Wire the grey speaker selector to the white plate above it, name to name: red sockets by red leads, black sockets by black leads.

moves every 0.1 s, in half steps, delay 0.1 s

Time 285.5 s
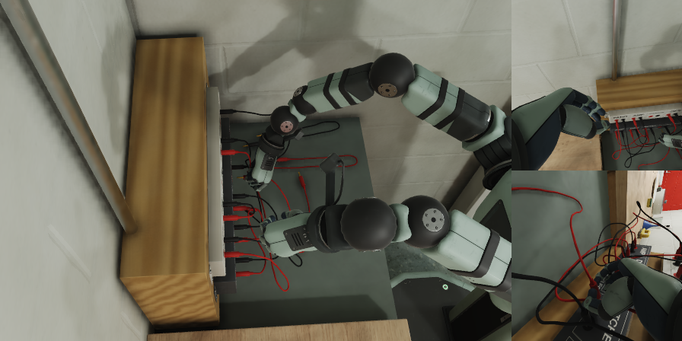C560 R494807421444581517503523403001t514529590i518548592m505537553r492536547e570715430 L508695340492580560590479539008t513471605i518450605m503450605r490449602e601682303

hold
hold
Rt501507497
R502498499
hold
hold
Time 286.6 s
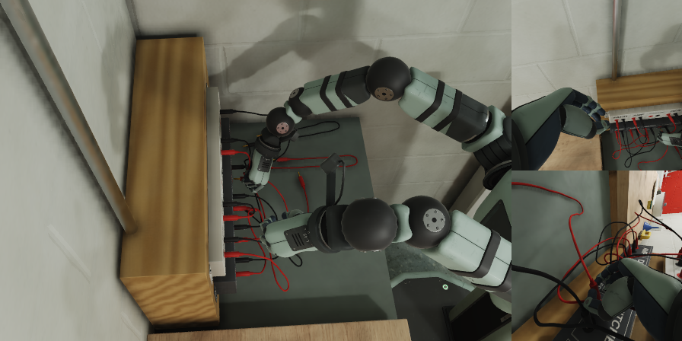C560 R492807420444581516504522403002t515528590i516548592m505537553r492536547e569718430 L508695339492580560590479539008t513471605i518450605m503450605r490449602e601682303

R491498498
hold
hold
hold
hold
R500498500
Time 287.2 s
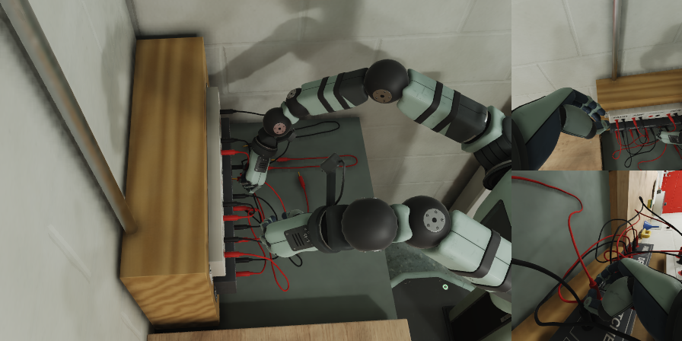C560 R490807420444581516504522403002t515528590i516547592m505537553r492536547e568720430 L508695339492580560590479539008t513471605i518450605m503450605r490449602e601682303

hold
R500498500
hold
Rt500508497i501492496
Rt501510496i502490495
R499496498t501512495i502489494
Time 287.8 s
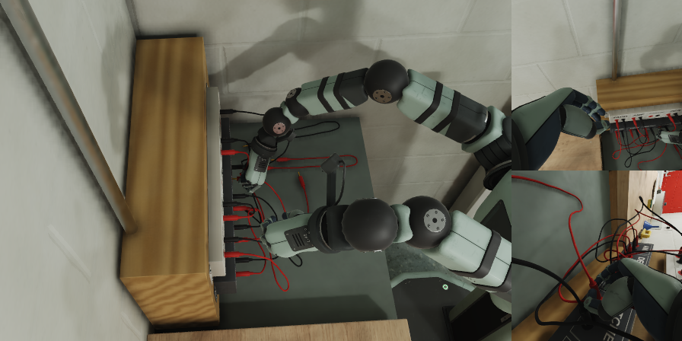C560 R490807421444581516504522403002t515528590i515548592m505537553r492536547e568720430 L508695339492580560590479539008t513471605i518450605m503450605r490449602e601682303

R498490499t501513493i501487492
R493490498t501514492i499486491
R491492496
R488494495t501514493
R488496495
